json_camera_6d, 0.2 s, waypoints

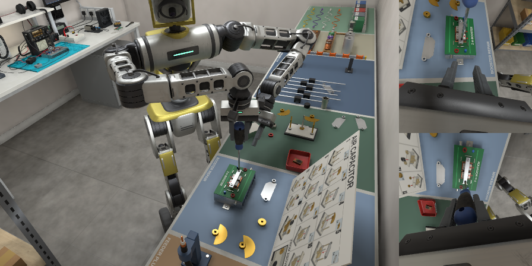R 127 10 901, 8 79 60, -99 0 12, 33. L 182 29 1033, -38 93 0, -79 -32 52, 34. Base. Camera 772, -7 -79 -60
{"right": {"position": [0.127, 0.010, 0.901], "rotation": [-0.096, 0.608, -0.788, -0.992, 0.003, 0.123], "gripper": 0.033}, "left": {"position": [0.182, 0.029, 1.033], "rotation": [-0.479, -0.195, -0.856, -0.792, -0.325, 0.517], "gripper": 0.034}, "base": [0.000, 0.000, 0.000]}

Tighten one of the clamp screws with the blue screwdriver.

{"right": {"position": [0.128, 0.012, 0.902], "rotation": [-0.586, 0.524, -0.618, -0.807, -0.306, 0.506], "gripper": 0.023}, "left": {"position": [0.182, 0.029, 1.033], "rotation": [-0.479, -0.195, -0.856, -0.792, -0.325, 0.517], "gripper": 0.034}, "base": [0.000, 0.000, 0.000]}
